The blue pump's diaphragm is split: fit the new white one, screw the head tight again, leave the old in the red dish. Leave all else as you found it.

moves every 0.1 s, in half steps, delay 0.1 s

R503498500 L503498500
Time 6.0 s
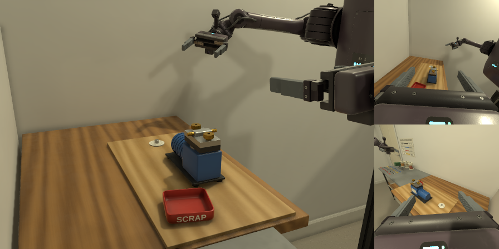C519 R511537547456524414410487542110e620520583 L544525376460510591591493541110e647531337

B496504500
B487513500
B476524500
B469531500
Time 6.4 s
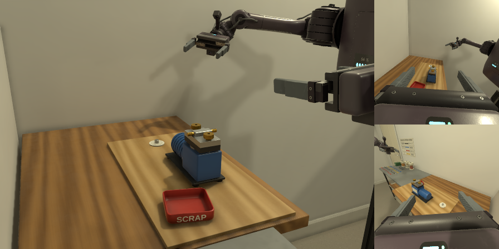C519 R514538546456524413410488542110e624520582 L547525375460511591591492541110e650531336

B467533500
B471528500
B482518500
B494506500
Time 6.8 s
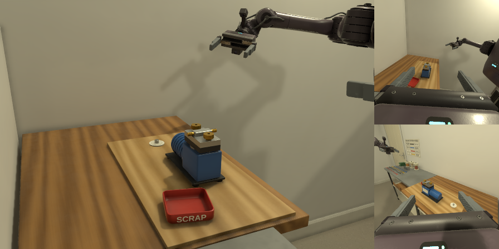C519 R536535539456524414410486542110e642520576 L570524368459510591591493541110e668531330

hold
hold
L503500500
hold
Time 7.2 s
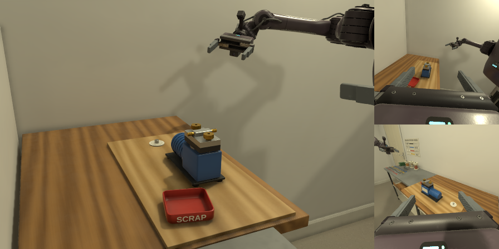C519 R533537540456524414410488542110e643520576 L566525369460511591591492541110e669531329

hold
hold
hold
hold
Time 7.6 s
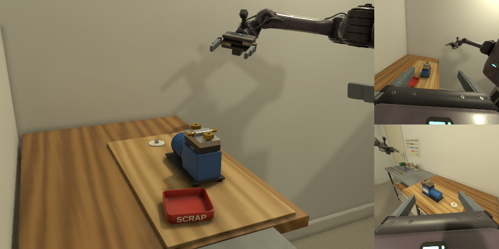C519 R535536539456524414410487542110e644520575 L568525368459510591591493541110e670531329

hold
R500504473489498472490
R497510444481496442475
R491518423480496419500
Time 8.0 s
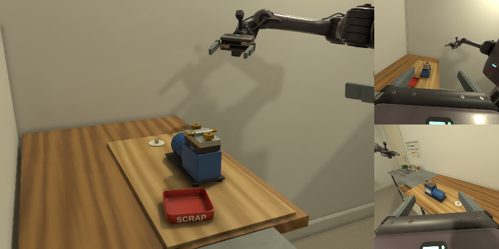C519 R534537536461526412409503541110e642520576 L568525368460510591591493541110e670531329

R491522413483498404460
R489524409489502399500e406502505
R491524407499506398460e398498501
R491524407510510399470e393484492
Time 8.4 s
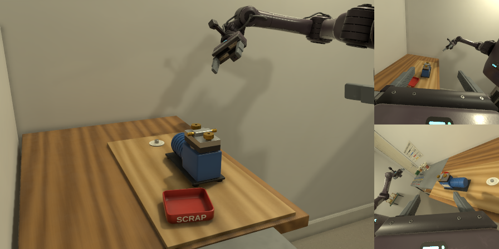C519 R531543516484536408436567538077e625520578 L567525368460510591591493541110e670531329

R491526407520514398468e385476481
R490526406530520403500
R487526405540526409493
R485528407550534417500
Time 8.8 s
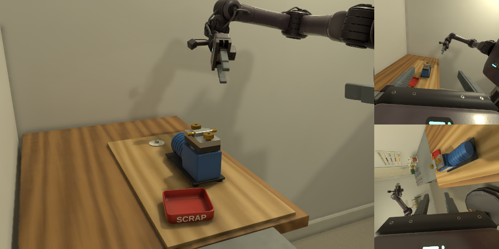C519 R528549496508555417502583556034e600515574 L568525368460511591591493541110e670531329

R485528407556542425500
R484528405560552435500e391462414
R483528407565558446500e400440396
R481526411568564459500e414420386
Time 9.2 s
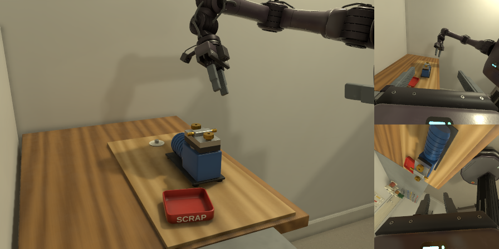C519 R524556475521578442561536571034e575508559 L567525368460511591591493541110e670531329

R481526414567568474500e431412372
R479524418563570487500e450414363
R478520423558572500500e465428356
R481516435546564508500e481444365
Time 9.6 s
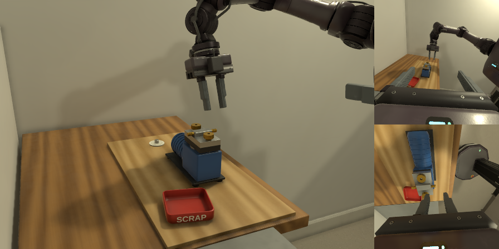C519 R518562456515596476593494536034e560490532 L568525368460510591591493541110e671531329

R485514447535554512500e490468384
R488510462525540513500e493488413
R493508474515528511500e497494436
R495504488508516506500
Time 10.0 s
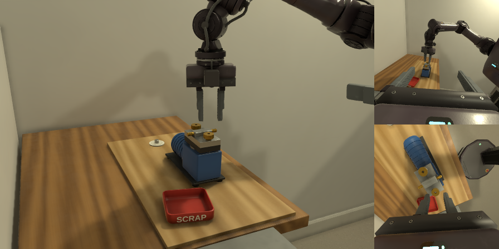C519 R515565445502600498600498499034e557481508 L568525368460510591591493541110e671531329

hold
R503498503
hold
hold
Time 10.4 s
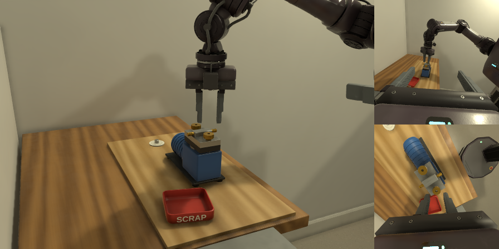C519 R514565444500600500600500494034e557481504 L568525368460510591591493541110e671531329

hold
R503498503
R504498505
hold
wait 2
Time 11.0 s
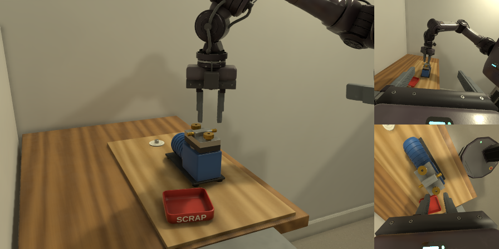C519 R514565444500600500600500494034e557480504 L568525368460510591591493541110e671531329

R501516504
R501532507
R501536507498500501500
R501532504
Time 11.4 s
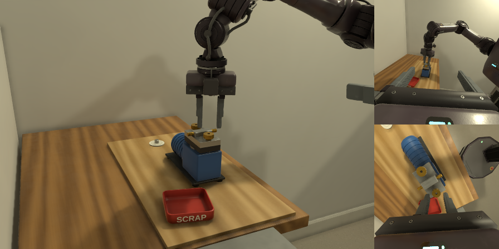C519 R514569445500600500600500494034e557482504 L568525368460510591591493541110e671531329

R501524504
R503516503500500500480
R503508503
hold
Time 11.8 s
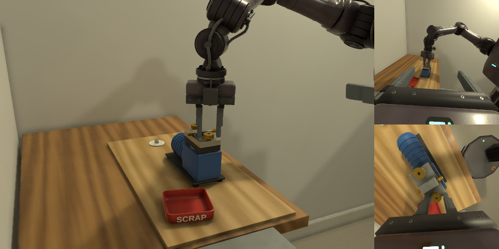C519 R514574445500600500600500494034e555485505 L568525368460510591591493541110e671531329

hold
hold
hold
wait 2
R501498502500486500500
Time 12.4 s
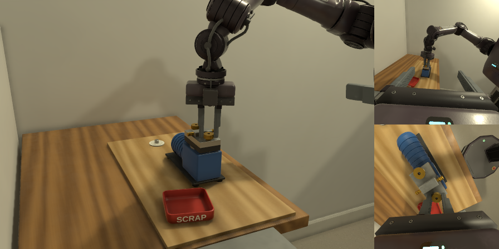C519 R514574445500600500600500494024e555485505 L568525368460510591591493541110e671531329

R501498502500464500500
R501498502500430500500e507484481
R501498502500400500500
R501498502500386500500e504492486
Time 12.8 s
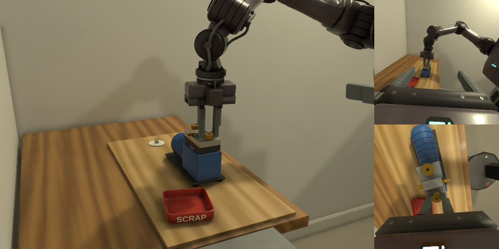C519 R514574445500600500594500533024e556483504 L568525368460510591591493541110e671531329

R503498500500382500500e498502491
R504498502500382500500e498502491
R504498502500384500500e498504491
R504498502500384500500e496508493
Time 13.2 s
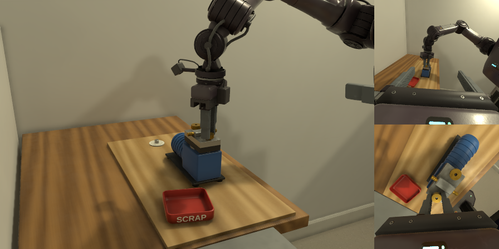C519 R514574445500600500534500594024e557482503 L568525368460510591591493541110e671531329

R504498505500384500500
R504498505500384500500e499502490
R504498505500384500500e496510493
R504498505500384500500
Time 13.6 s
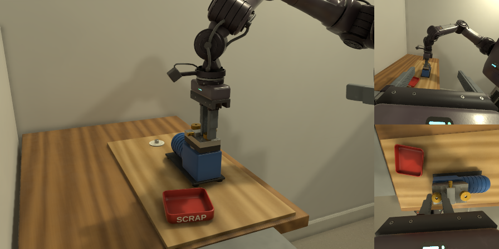C519 R514574444500600500449500586024e557482503 L568525368460510591591493541110e671531329

R504498505500384500500e498502491
R502498506500384500500e495508494
R502498506500384500500e498504491
R502498506500384500500e499504490
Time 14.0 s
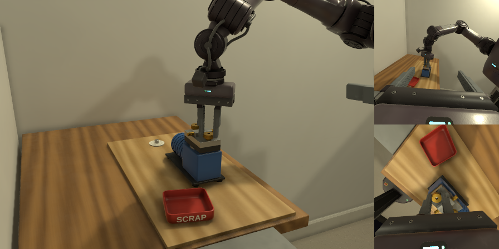C519 R514574444500600500401500514024e557482503 L568525368460510591591493541110e671531329

R502498506500388500500
R501498507500418500500e498504491
R500498506500452500510
R500498506500476500507e495510494
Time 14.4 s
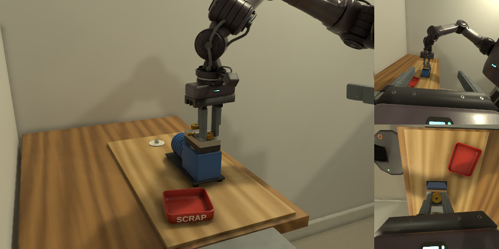C519 R514574444500600500416500446024e557481503 L568525368460510591591493541110e671531329

hold
hold
hold
hold
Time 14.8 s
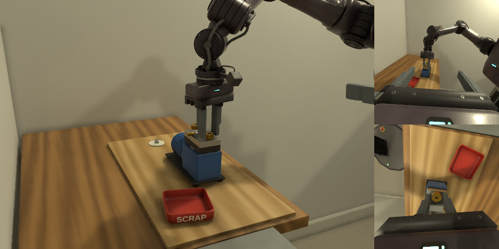C519 R514574445500600500420500441031e557482504 L568525368460510591591493541110e671531329

hold
R503494503
R503488503500504500500
R503490503500516500500
R503496503500534500500
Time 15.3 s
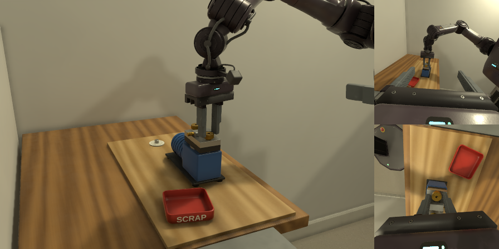C519 R514573445500600500419500442031e557482504 L568525368460510591591493541110e671531329

R501500502500566500500
R500500503500594500500
R501500504500606500500
R503500503500608500500e496512498
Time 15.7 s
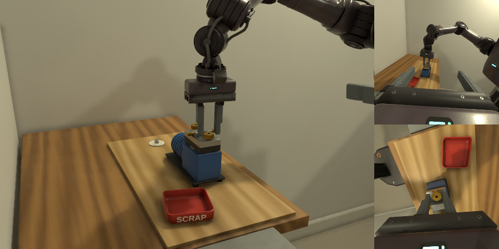C519 R514573445500600500401500485031e556485504 L568525368460510591591493541110e671531329

R503498503500608500500e499504493
R501498502501610502500e502498493
R501500502501610502500
R501500502500608500500e499502493
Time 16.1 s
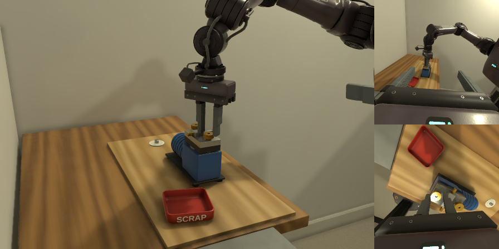C519 R514573445500600500423500563031e555486505 L568525368460510591591493541110e671531329

R503500503500608500500
R503496503500608500500e501498492
R503500503500610500500
R501498502498610501500e499500493
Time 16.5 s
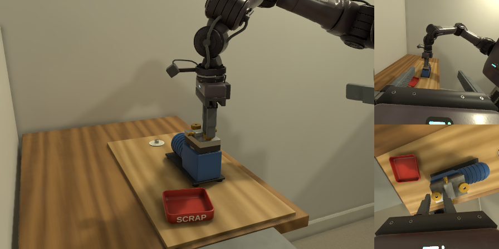C519 R514573445500600500494500600031e555486505 L568525368460510591591493541110e671531329

R503500503500608500500e501498492
R501498502500608500500e501498489
R503500503500608500500e498504491
R503498503500608500500e499502493
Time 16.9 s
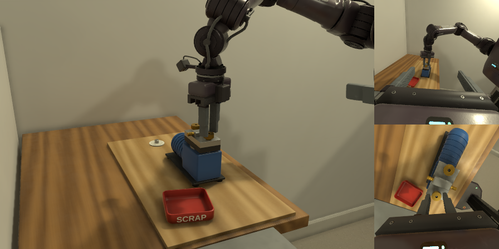C519 R514573445500600500570500571031e555486505 L568525368460510591591493541110e671531329

R501500504500610500500e499504493
R501500504500610500500e499502493
R503498503500610500500
R501498502500608500500e498504491
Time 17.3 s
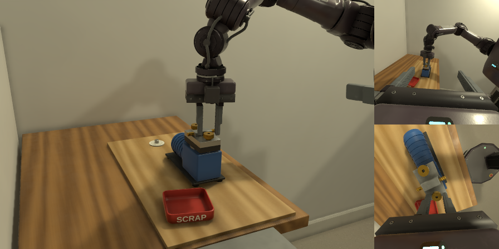C519 R514573445500600500600500496031e555486505 L568525368460510591591493541110e671531329

R501500502500608500500e502494487
R501498502500604500489e501498489
R503498503500578500500
R503498503500546500500
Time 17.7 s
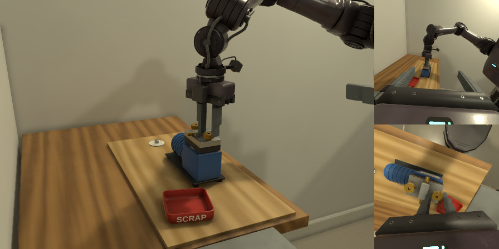C519 R514573445500600500566500425031e555486505 L568525368460510591591493541110e671531329

R503500503500508500500
R503500503500472500500
R501500504500430500493e505486488
R501500504500398500500
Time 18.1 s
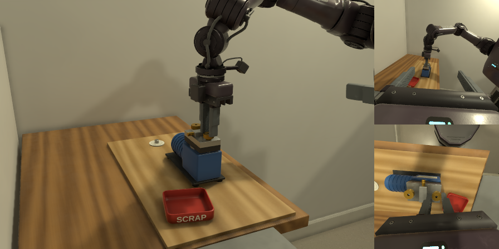C519 R514573445500600500558500419024e555486505 L568525368460510591591493541110e671531329

R501498504500386500500
R500498503500384500500e510478484
R501498504500382500500e505488488
R501498504500382500500
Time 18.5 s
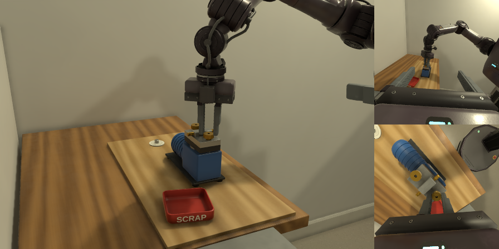C519 R514573445500600500599500487024e557481503 L568525368460510591591493541110e671531329

R503498503500384500500e501500492
R503498503500384500500e496508495
R503498503500382500500
R503498503500382500500e501500492
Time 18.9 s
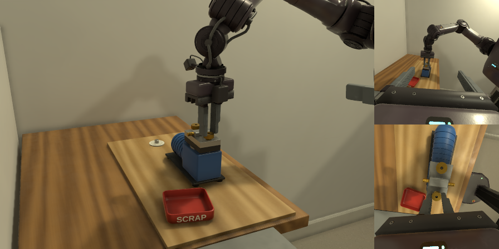C519 R514573445500600500572500569024e557481503 L568525368460510591591493541110e671531329

R503498503500384500500e498508494
R503500503499384498500e498506494
R503498503499382498500e498502491
R503498503500382500500e498504491
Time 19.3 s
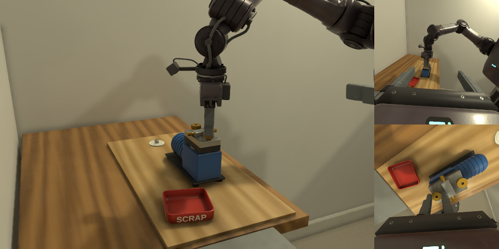C519 R514573445500600500491500600024e557481503 L568525368460510591591493541110e671531329

R501498504500384500500
R501498504500382500500e499504493
R501498504500382500500e496510498
R501500504500384500500
